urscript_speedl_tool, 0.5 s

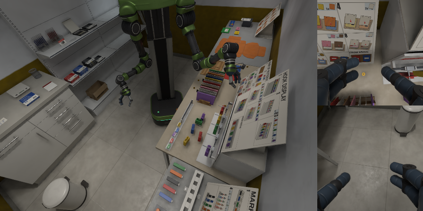R -436 1005 872, -18 77 -61, -96 0 28, 64, tips 0 -41 145, 12 40 146, -12 40 146. L 446 720 734, 40 86 -32, -61 -1 -79, 36, tips 0 27 145, 12 -26 147, -12 -26 146. Base. Camera 996, -9 77 63, 99 12 0

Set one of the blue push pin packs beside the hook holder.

speedl(in_tool([0.000, -0.001, 0.000, 0.00, 0.00, 0.00]), a=5) # right
rq_move(125) # right
set_thumb([0.000, 0.000, 0.000]) # right
set_index([0.000, 0.000, 0.000]) # right
set_middle([0.000, 0.000, 0.000]) # right
speedl(in_tool([0.037, -0.236, 0.022, -0.08, 0.10, 0.09]), a=5) # left
rq_move(182) # left
set_thumb([0.000, 0.000, 0.000]) # left
set_index([0.000, 0.000, 0.000]) # left
set_middle([0.000, 0.000, 0.000]) # left
set_base([0.000, 0.000, 0.000])
